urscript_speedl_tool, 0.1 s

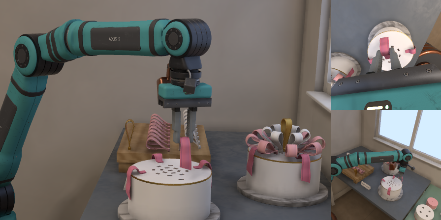R 49 308 1208, 0 100 1, -95 0 -30, 20. Base. Camera 521, 1 20 98, 100 -3 0

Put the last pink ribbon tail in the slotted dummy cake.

speedl(in_tool([0.000, -0.002, 0.008, 0.00, 0.00, 0.00]), a=5)
rq_move(214)
set_base([0.000, 0.000, 0.00])
